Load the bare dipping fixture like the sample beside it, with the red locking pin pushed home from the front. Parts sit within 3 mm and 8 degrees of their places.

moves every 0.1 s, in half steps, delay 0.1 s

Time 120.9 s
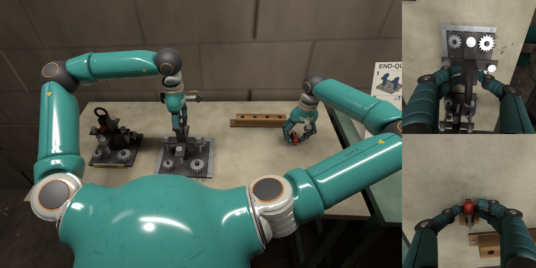C544 R575674417495600500400495508031t500476646i512523647m488524647e603607347 L472640404501600502491502400024t500521645i512480646m488480646e397586399

hold
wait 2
Rt500505500i500495500m500495500 Lt500488496i500510497m500509497
Lt500501500i500501500m500501500
Rt500505500i500495500m500495500 Lt500502500i500499500m500499500
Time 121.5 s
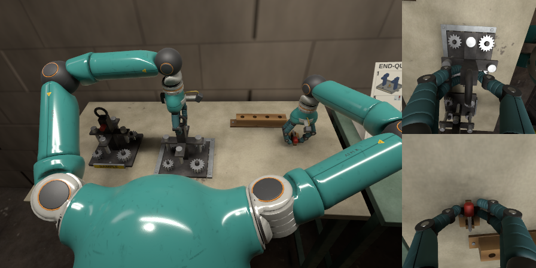C544 R575675417495600500400495508027t500478646i512521647m488522647e603607347 L472640404501600502491502400025t500521645i512480646m488480646e397586399

Rt500505500i500495500m500495500 Lt500502500i500497500m500497500
Rt500505500i500495500m500495500 Lt500503500i500496500m500496500
Rt500505500i500495500m500495500 L500496500t500507500i500491500m500492500
Rt500501500i500495500m500495500 L500480500t500510500i500490500m500490500
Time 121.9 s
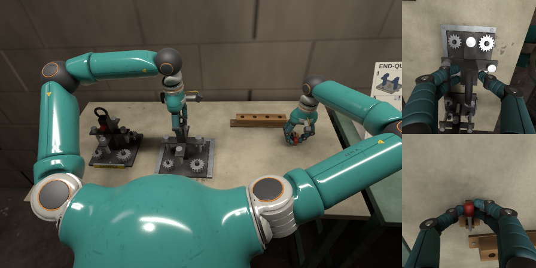C544 R575675417495600500400495508016t500483646i512516647m488516647e603607347 L472640404501600502491502400032t500525645i512476647m488476646e397586399

Rt500505498i500496499m500497499 L500460500
Rt500514494i500490496m500491496 L500444500
Rt500523489i500485493m500485493 L498436499
Rt500523488i500483492m500483492 L487428503
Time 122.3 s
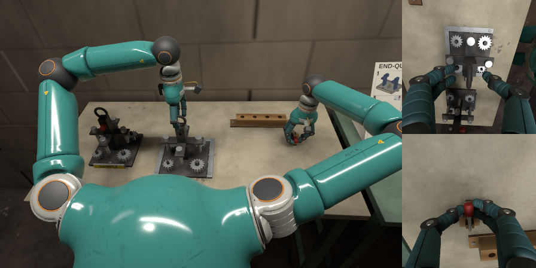C544 R575675417495600500400495508013t500485645i512514647m488515647e603607347 L472631404501600502491502400049t500534645i512467647m488468647e397583398

Rt500523489i500482492m500482493 L471430505e483472480
Rm500482492 L443460516e453488481
R500496500 L419498524500498500500e429510485
R495482497 L406524527e419524484
